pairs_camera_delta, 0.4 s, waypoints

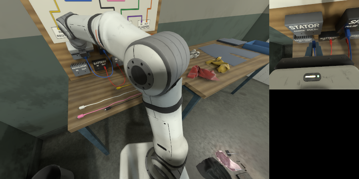R -301 -202 547, -29 16 94, 89 -32 33, 11. Base. Camera 1255, 0 -71 -70

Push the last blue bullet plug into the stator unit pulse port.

position x=-2 y=-3 z=+3 rotation rx=+0.3 ry=-0.5 rz=-0.5 grip=-11 | base forward=+1 left=+0 turn_left=+0.0
